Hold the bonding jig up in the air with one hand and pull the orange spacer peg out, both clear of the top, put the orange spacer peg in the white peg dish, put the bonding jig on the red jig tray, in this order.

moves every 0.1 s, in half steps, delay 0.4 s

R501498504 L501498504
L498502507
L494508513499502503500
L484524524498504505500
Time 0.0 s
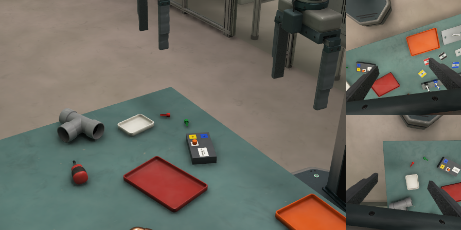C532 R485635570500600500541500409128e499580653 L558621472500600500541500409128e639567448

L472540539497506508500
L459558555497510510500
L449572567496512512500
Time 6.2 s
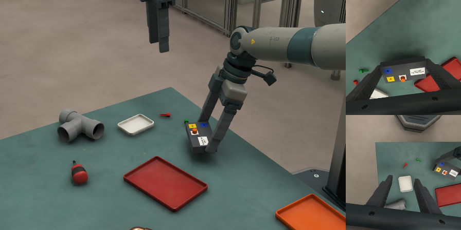C532 R491638558506600503541500409046e500582640 L518677520466594495515500401109e592589461

R561528394506496487500 L502484506500470500500
R560530397506496487500 L501492504500478500500
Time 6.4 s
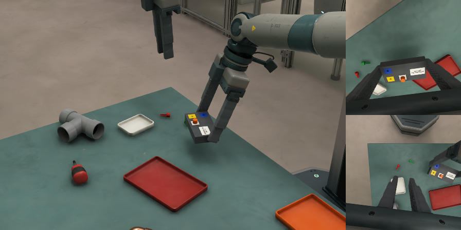C532 R495640550510599505542500409028e502583631 L518671520466594492524500403109e592584462

R556536403506498487500 L501496504
R552544413504498488500
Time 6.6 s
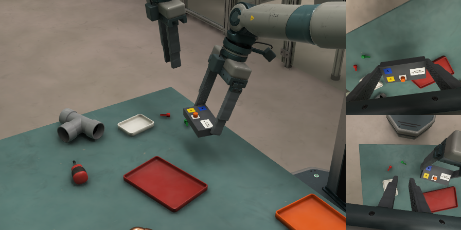C532 R500643542513599507542500409028e505585621 L518667521468594489534500406109e590582464

R539548435
R528548457500498496500
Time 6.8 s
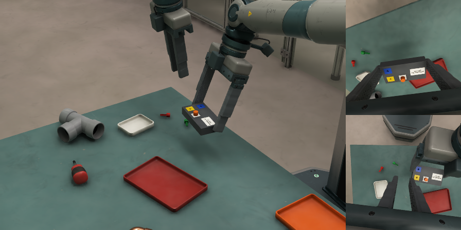C532 R503644535516598508543500410028e507586616 L518667521468594487540500408109e589582465

R515540479
R507528491500500500500
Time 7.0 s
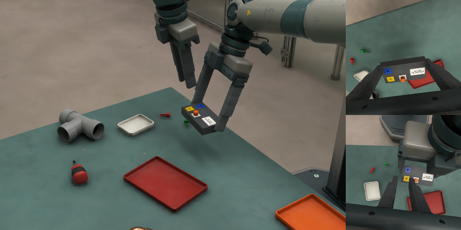C532 R508648526521597511544500410028e514590602 L518667521469594486543500410109e588581465

hold
R503506501
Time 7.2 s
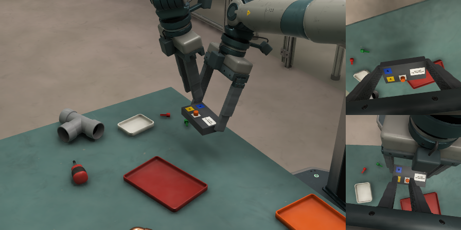C532 R511651522523597511544500410028e516591598 L518667521469594486543501410109e588581465

hold
hold
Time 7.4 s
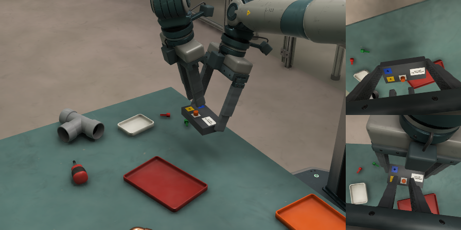C532 R512655520523597511544500410028e518594595 L518667521469594486543500410109e588581465

hold
hold
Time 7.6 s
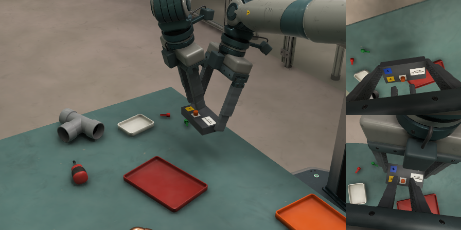C532 R512656520523597512544500410028e518595595 L518667521469594486543500410109e588581465

hold
R503496507 L502498506
hold
